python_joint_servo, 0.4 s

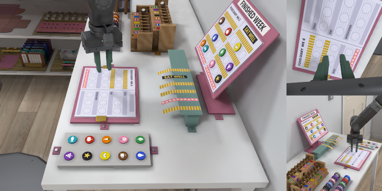R joints -16 41 98 0 41 92, 504 57 85, 0 0 -100, -97 -24 0, 23. Torso joints 479. Camera 482 -629 564, 17 73 -66, 98 -18 5
arm.servo_j([-0.271, 0.720, 1.712, 0.004, 0.709, 1.598])
arm.gripper.move(0.023)
torso.move(0.479)

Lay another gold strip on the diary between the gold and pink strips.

arm.servo_j([-0.224, 0.775, 1.502, 0.004, 0.867, 1.235])
